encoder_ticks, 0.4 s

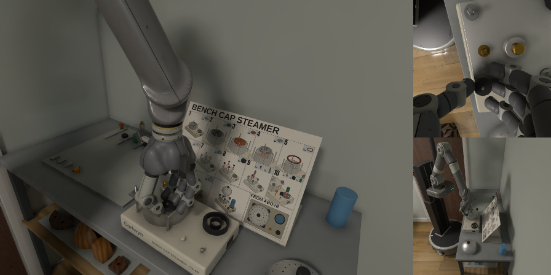R joints 8 27 -6 126 -2 33 -40, 471 -101 940, -1 0 -100, 98 21 -1, 22, tips 0 -23 174, 30 17 175, 0 23 178, -30 16 175. Torso joints 833. Base. Camera 282 -511 1342, 51 73 -45, 84 -54 7
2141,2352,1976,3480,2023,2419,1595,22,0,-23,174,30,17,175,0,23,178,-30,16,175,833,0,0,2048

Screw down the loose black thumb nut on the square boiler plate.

2005,2361,1824,3487,2167,2425,1987,7,0,-7,169,30,13,174,0,10,174,-30,12,174,833,0,0,2048
